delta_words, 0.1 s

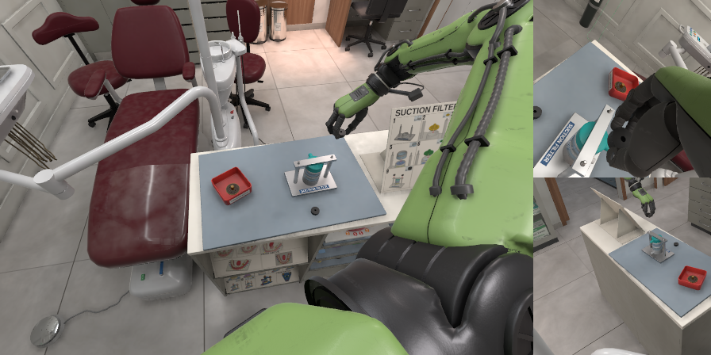R 221 478 511, -4 100 2, -96 -4 -27, 19, tips 15 31 124, 24 64 125, 5 65 125, -10 43 56. Base. Camera 728, 0 81 59, 100 0 0

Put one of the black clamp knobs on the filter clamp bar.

R left 1 down 3 near 1 tipaway 0 close 15t501520493i498490497m500490496r500500500 B500500500
